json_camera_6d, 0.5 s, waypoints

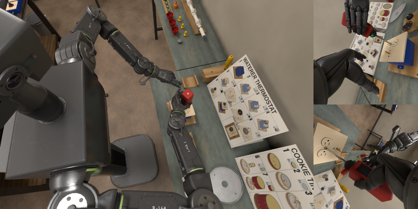R 144 -27 784, 75 -39 53, -64 -59 48, 36, tips 19 11 104, 18 60 106, 3 58 106, -10 56 102, -24 83 88. L 84 -117 888, 48 20 85, -81 -28 52, 81, tips 13 10 103, 20 -89 104, 5 -90 105, -8 -33 55, -18 -33 50. Base. Camera 953, -6 -40 -92
{"right": {"position": [0.144, -0.027, 0.784], "rotation": [-0.128, 0.704, 0.698, -0.644, -0.595, 0.482], "gripper": 0.036, "thumb": [0.019, 0.011, 0.104], "index": [0.018, 0.060, 0.106], "middle": [0.003, 0.058, 0.106], "ring": [-0.010, 0.056, 0.102], "little": [-0.024, 0.083, 0.088]}, "left": {"position": [0.084, -0.117, 0.888], "rotation": [-0.346, 0.938, -0.028, -0.807, -0.282, 0.519], "gripper": 0.081, "thumb": [0.013, 0.010, 0.103], "index": [0.020, -0.089, 0.104], "middle": [0.005, -0.090, 0.105], "ring": [-0.008, -0.033, 0.055], "little": [-0.018, -0.033, 0.050]}, "base": [0.000, 0.000, 0.000]}

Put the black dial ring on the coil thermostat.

{"right": {"position": [0.142, -0.029, 0.779], "rotation": [-0.085, 0.718, 0.691, -0.721, -0.523, 0.455], "gripper": 0.021, "thumb": [0.015, 0.038, 0.098], "index": [0.017, 0.049, 0.104], "middle": [0.003, 0.048, 0.102], "ring": [-0.011, 0.052, 0.101], "little": [-0.024, 0.083, 0.088]}, "left": {"position": [0.083, -0.116, 0.888], "rotation": [-0.355, 0.934, -0.031, -0.804, -0.288, 0.521], "gripper": 0.081, "thumb": [0.013, 0.010, 0.104], "index": [0.020, -0.089, 0.105], "middle": [0.005, -0.090, 0.105], "ring": [-0.008, -0.034, 0.055], "little": [-0.017, -0.033, 0.050]}, "base": [0.000, 0.000, -0.001]}
